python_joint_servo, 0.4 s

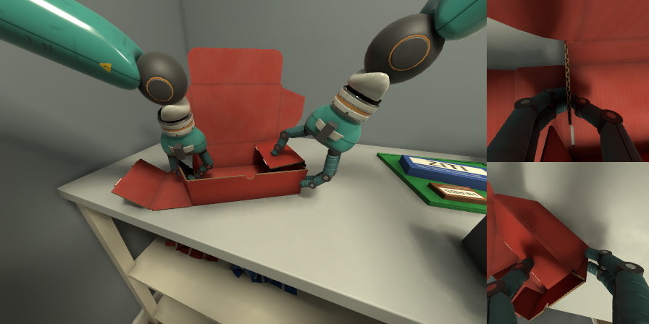R joints 117 49 -134 103 -79 14 18, 511 -117 884, 29 34 -89, -59 -67 -45, 76, tips 0 -60 144, 12 33 147, -12 33 147. L joints 94 44 -101 91 -110 55 -10, 554 124 843, 36 1 -93, 5 -100 1, 0, tips 0 7 144, 12 -7 145, -12 -5 146. Torso joints 483. Base. Head 0 28. Camera 198 0 1067, 88 0 -47, 0 -100 0
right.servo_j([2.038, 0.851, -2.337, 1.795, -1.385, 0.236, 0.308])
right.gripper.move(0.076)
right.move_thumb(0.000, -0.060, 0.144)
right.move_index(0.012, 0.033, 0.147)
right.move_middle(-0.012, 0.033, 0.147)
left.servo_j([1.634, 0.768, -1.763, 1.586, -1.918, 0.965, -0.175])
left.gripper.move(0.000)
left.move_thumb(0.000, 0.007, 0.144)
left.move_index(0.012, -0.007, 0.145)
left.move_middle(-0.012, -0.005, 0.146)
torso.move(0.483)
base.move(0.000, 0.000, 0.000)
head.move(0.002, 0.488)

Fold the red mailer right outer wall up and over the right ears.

right.servo_j([2.036, 0.850, -2.325, 1.787, -1.372, 0.252, 0.295])
right.gripper.move(0.060)
right.move_thumb(0.000, -0.051, 0.144)
right.move_middle(-0.012, 0.033, 0.145)
left.servo_j([1.621, 0.760, -1.767, 1.568, -1.909, 0.954, -0.194])
left.gripper.move(0.001)
left.move_thumb(0.000, -0.022, 0.125)
left.move_index(0.012, 0.017, 0.132)
left.move_middle(-0.012, 0.019, 0.131)
torso.move(0.482)
